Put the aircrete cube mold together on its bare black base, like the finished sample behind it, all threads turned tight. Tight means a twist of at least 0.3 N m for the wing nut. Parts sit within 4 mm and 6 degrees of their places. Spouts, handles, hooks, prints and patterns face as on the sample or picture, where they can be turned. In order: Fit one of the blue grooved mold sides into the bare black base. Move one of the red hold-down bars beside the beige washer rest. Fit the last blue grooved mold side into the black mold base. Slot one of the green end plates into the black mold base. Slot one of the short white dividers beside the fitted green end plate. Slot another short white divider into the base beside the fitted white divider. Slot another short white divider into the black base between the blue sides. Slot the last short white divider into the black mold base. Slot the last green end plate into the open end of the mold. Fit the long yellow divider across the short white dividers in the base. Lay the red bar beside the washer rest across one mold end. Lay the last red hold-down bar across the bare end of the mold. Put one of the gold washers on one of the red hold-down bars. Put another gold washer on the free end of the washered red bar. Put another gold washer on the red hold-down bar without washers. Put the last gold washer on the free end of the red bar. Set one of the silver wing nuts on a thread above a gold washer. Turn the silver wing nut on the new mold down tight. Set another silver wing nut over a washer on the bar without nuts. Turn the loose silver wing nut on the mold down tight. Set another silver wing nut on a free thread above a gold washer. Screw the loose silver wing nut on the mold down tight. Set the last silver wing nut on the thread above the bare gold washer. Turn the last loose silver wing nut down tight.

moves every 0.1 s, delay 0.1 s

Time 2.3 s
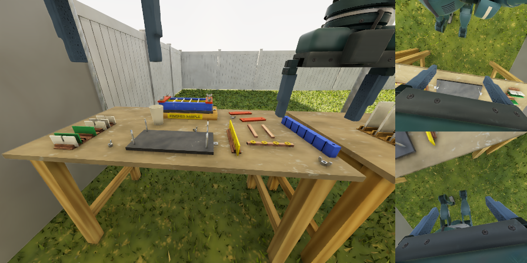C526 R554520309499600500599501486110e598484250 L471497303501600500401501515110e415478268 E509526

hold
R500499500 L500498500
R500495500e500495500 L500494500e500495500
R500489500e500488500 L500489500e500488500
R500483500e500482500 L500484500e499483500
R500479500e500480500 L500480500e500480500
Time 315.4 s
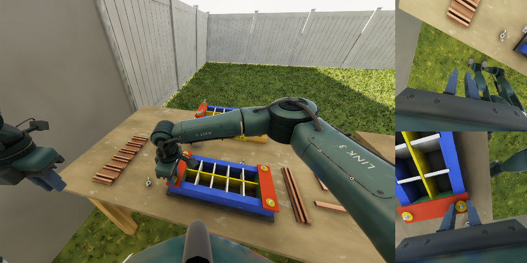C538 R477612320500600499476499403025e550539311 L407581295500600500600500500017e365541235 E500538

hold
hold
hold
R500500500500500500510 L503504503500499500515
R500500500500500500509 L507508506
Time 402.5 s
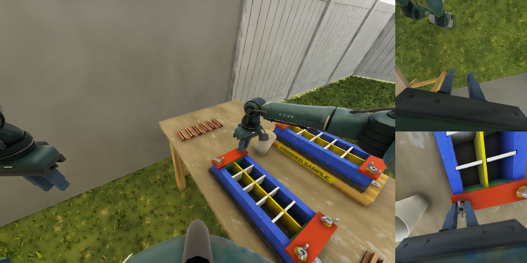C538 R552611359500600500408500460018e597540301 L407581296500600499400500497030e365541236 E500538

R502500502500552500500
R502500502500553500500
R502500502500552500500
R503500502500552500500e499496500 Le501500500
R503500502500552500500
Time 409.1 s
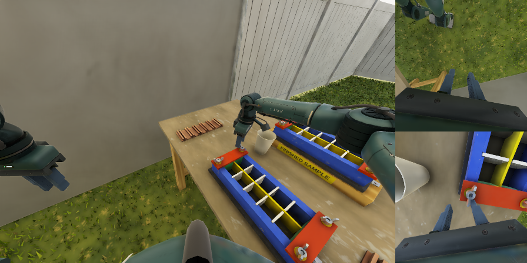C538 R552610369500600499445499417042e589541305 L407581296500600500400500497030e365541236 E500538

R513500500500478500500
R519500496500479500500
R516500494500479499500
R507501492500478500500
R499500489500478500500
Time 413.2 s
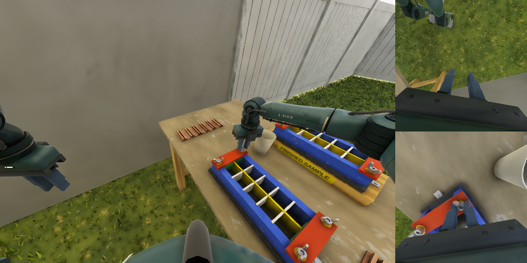C538 R552611359500600499599500516018e597542301 L407581296500600499400500497030e365541235 E500538

R500500500500502500500
R500500500500510500500
R500500500500520500500
R500500500500531500500
R500500500500539500500
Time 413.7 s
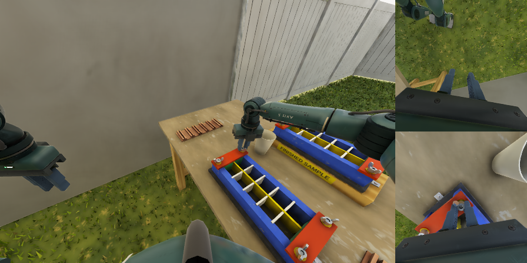C538 R552611359500600499600500501017e597542301 L407581296500600499400500497030e365541235 E500538

R500500500500542500500
R500500500500543500500
R500500500500543500500e500497500
R500500500500542500500
R500500500500535500500
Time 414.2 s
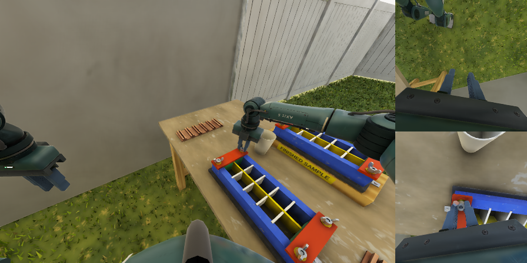C538 R552611359500600499573500432017e597542301 L407581296500600499400500497030e365541235 E500538

R500500500500527500500
R500500500500516500500
hold
hold
R500500500500503500513
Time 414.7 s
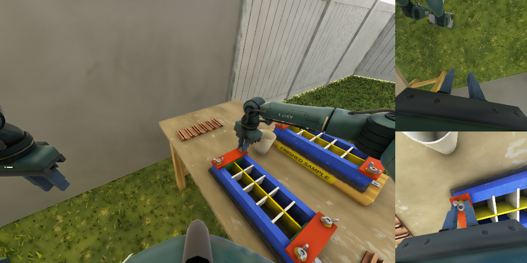C538 R552611359500600499543499410017e597542301 L407581296500600499400500497030e365541235 E500538

hold
hold
hold
R500499500
R500493500
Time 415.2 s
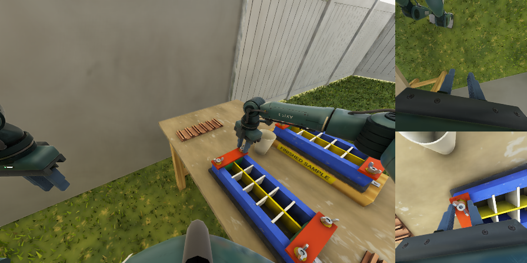C538 R552611359500600499541499409030e597542301 L407581296500600499400500497030e365541236 E500538

R501486500
R502477497
R506472491
R515475476
R525483461
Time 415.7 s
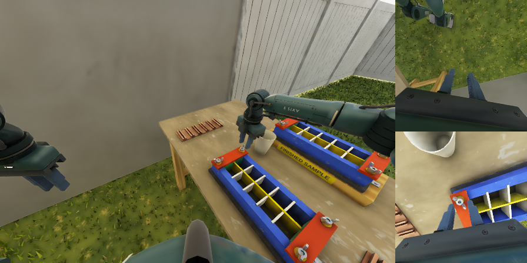C538 R553602357500600500541500409030e600538299 L407581296500600499400500497030e365541235 E500538

R529487454
R529487453e538492460
R529486453
R529486453499500501500
R530486453
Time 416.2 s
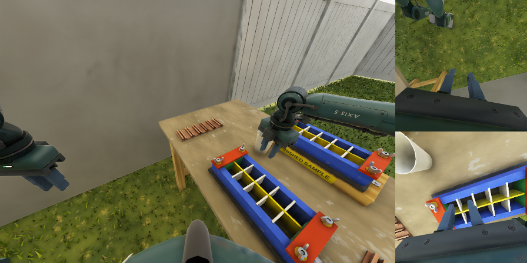C538 R568593335500600500541500409030e619533280 L407581296500600499400500497030e365541236 E500538

R530487454
R530487454
R529487454
R528487456
R525489461
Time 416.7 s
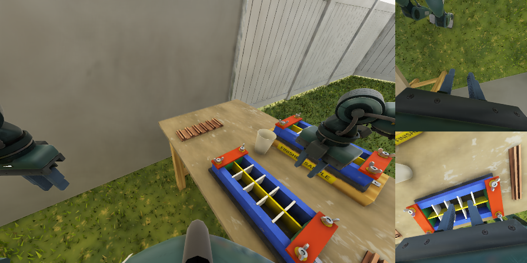C538 R584585310499600500540501409030e633536253 L407581296500600499400500497030e365541236 E500538

R518492472
R511495483500499500500
R505498492
hold
hold
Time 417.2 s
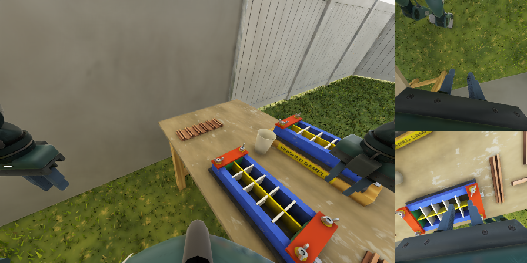C538 R592581297499600501541501409030e635540236 L407581296500600499400500497030e365541236 E500538

hold
hold
hold
hold
hold
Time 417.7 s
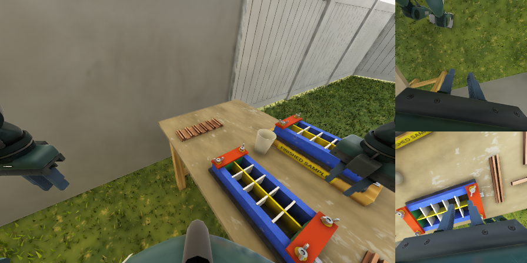C538 R592581297499600500541501409030e635540236 L407581296500600499400500497030e365541236 E500538

hold
hold
hold
hold
hold
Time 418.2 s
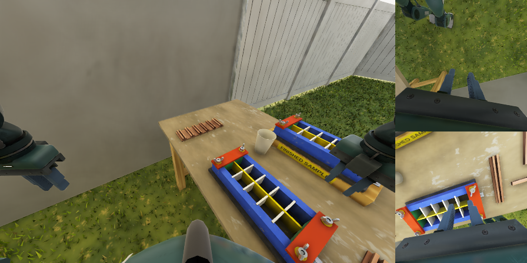C538 R592581297499600500541501409030e635540236 L407581296500600499400500497030e365541236 E500538

done
